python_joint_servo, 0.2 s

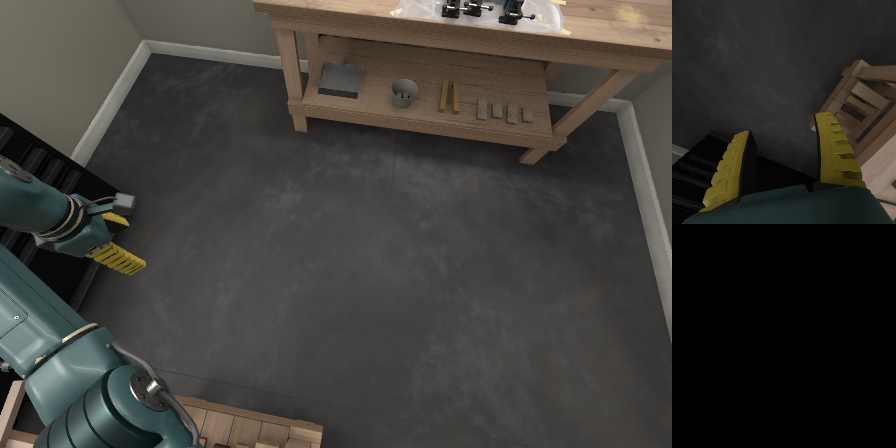R joints -60 31 52 25 0 -109 103, 317 425 220, 0 -1 -100, -69 -73 0, 72. Torso joints 493. Base. Camera 255 12 725, 35 8 -93, 22 -98 0
arm.servo_j([-1.046, 0.548, 0.907, 0.434, -0.005, -1.895, 1.800])
arm.gripper.move(0.072)
torso.move(0.493)
base.move(0.000, 0.000, 0.000)

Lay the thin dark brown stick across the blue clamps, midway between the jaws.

arm.servo_j([-1.045, 0.550, 0.906, 0.434, -0.003, -1.893, 1.799])
arm.gripper.move(0.071)
base.move(-0.064, -0.003, 0.108)
